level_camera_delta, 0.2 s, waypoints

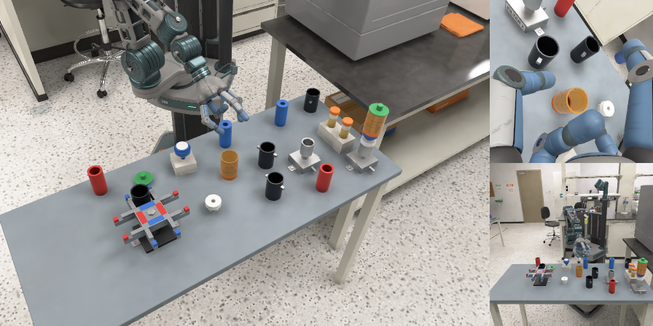R -7 890 1010, 54 67 -52, -71 2 -71, 63, tips 0 -41 158, 93 0 158, 0 41 158, 24 0 99. Base. Camera 1055, 3 73 69, 100 -4 0

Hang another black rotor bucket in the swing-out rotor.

R540500538500496501499t500500500i500500500m500500500r500500500 B500500500
